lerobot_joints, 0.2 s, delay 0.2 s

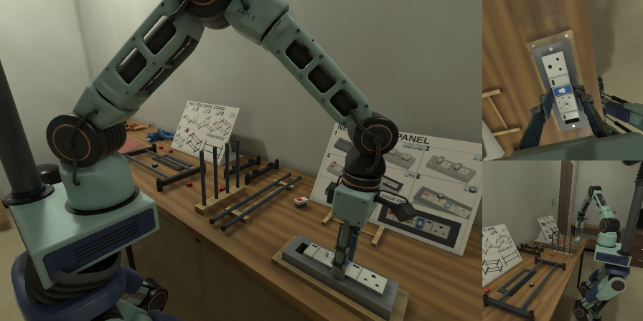R joints 53 42 -7 92 7 47 27, 318 -458 66, 1 0 -100, -100 1 -1, 44. Torso joints 338. Base. Camera -124 -544 445, 71 61 -36, 65 -76 1
{"j1.pos": 52.8, "j2.pos": 41.7, "j3.pos": -7.3, "j4.pos": 91.9, "j5.pos": 7.1, "j6.pos": 46.7, "j7.pos": 27.2, "grip.pos": 32, "t1.pos": 338.4, "forward.pos": 0.0, "left.pos": 0.0, "turn_left.pos": 0.0}

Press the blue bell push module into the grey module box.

{"j1.pos": 52.8, "j2.pos": 41.6, "j3.pos": -7.4, "j4.pos": 91.7, "j5.pos": 7.1, "j6.pos": 47.4, "j7.pos": 27.2, "grip.pos": 41, "t1.pos": 338.1, "forward.pos": 0.0, "left.pos": -0.2, "turn_left.pos": 0.0}
